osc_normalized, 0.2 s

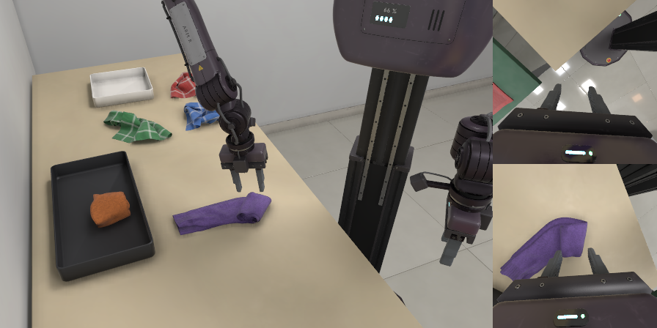R 151 -294 97, -4 17 -98, -20 96 18, 50. L 269 169 181, 0 0 -100, -100 0 0, 52. Base. Camera 942 28 803, -74 -31 -60, -39 92 0

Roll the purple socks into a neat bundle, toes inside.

[0.004, 0.001, 0.000, -0.009, -0.005, -0.001, 0.09, 0.001, -0.003, 0.000, 0.000, 0.000, 0.000, 0.05, 0.000, 0.000, 0.000]
